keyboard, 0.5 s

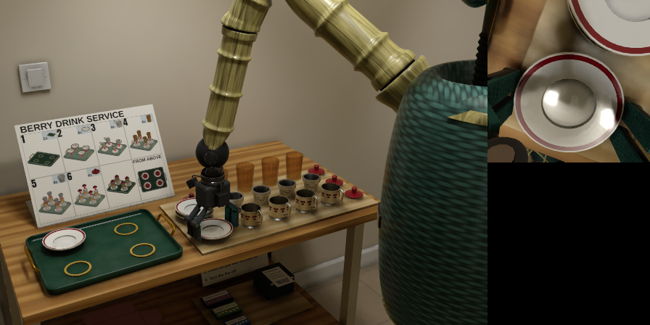R -83 783 1358, -1 100 0, 79 1 62, 112. Base. Camera 809, 0 39 92, 100 0 0

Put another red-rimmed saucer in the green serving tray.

> a2 w2 x10
